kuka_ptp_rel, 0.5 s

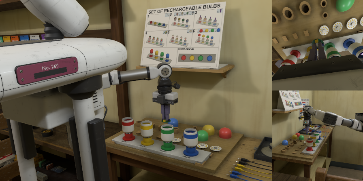R joints -51 102 83 100 77 94 -50, 742 -5 945, 0 0 -100, -1 -100 0, 7. Torso joints 573. Base. Camera -325 -634 1378, 78 58 -23, 58 -81 -6

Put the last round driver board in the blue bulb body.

PTP_REL {A1 8.25, A2 4.32, A3 -2.89, A4 5.87, A5 -5.49, A6 -0.22, A7 -15.27}
GRIP(9.0)
